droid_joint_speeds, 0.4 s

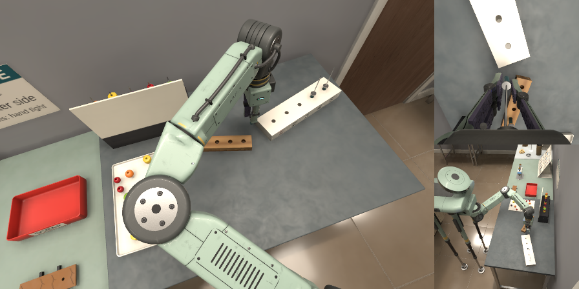R joints -44 108 82 97 -109 -96 43, 727 -57 953, 0 0 -100, -99 13 0, 16. Torso joints 617. Base. Camera 382 125 1486, 48 -8 -88, -34 -94 -10

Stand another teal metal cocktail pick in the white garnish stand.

[0.58, 0.10, 0.16, -0.29, -0.07, 0.06, -0.79, 0.90, 0.001, 0.000, 0.000, 0.000]
